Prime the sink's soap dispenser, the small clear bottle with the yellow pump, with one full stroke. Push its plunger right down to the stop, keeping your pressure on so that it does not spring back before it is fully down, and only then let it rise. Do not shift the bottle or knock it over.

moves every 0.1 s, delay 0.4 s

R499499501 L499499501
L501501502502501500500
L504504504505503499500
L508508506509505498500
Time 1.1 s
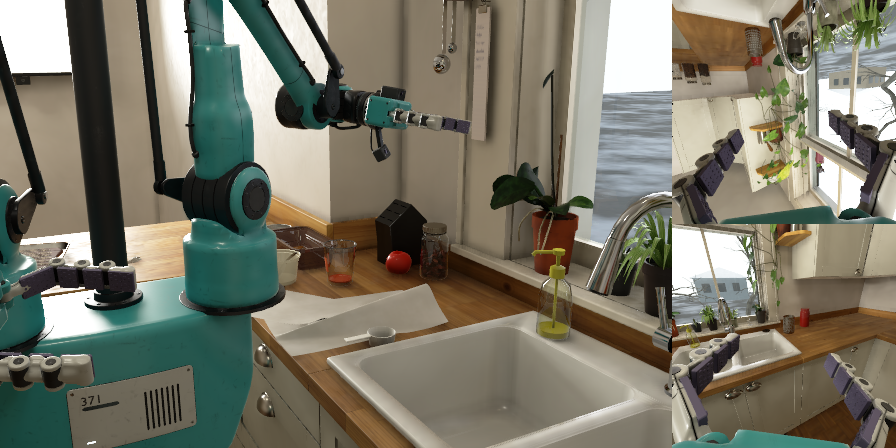C514 R452555381600507502500525403116e382470423 L552528530582513444555514583116e455462496

L512512509513508498500
L516515511517510498500
L518517513519511498500
L519518513521512497500
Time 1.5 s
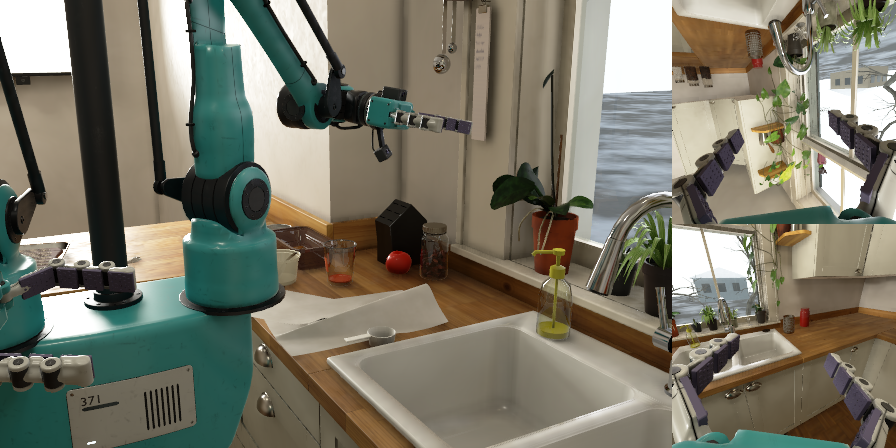C514 R452555381600507502500525403116e382470423 L554530531580515443557510582116e457462498

L519518512521512497500
L518518512522512497500
L518518512522512497491
L518518513522512497500
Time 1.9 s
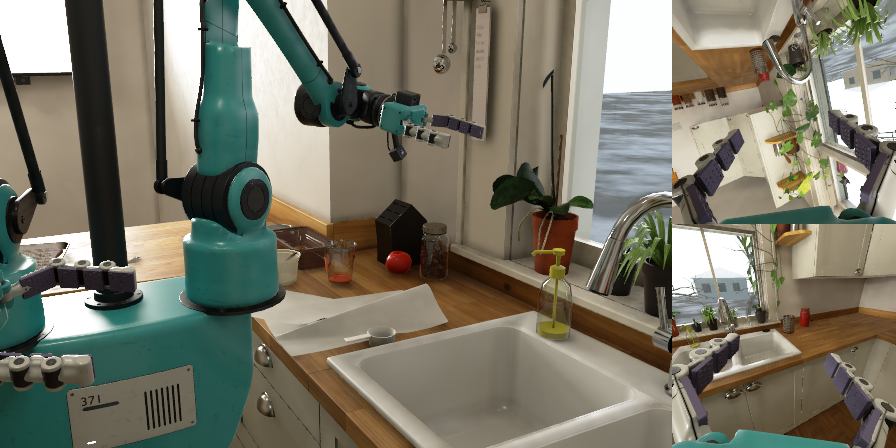C514 R452555381600507502500525403116e382470423 L559534534575523438565495576116e461463504

L518517513522513497478
L518517513522512498500
L517517512522512498477
L517517512522512497500
